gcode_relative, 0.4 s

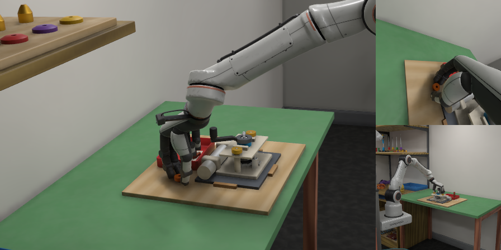R 712 135 33, 0 0 -100, 86 -51 0, 33, tips 21 39 176, 34 93 178, 9 93 178, -14 57 94, -30 55 85. Base. Camera -66 1254 659, 52 -78 -34, -84 -53 -6

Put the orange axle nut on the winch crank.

G91 G1 X-0.2 Y-0.5 Z0.3 A0.1 B0.0 C0.0 S10.5
M100 (thumb) -0.1 3.2 0.2
M100 (index) 0.0 -7.1 0.1
M100 (middle) 0.0 -5.5 0.0
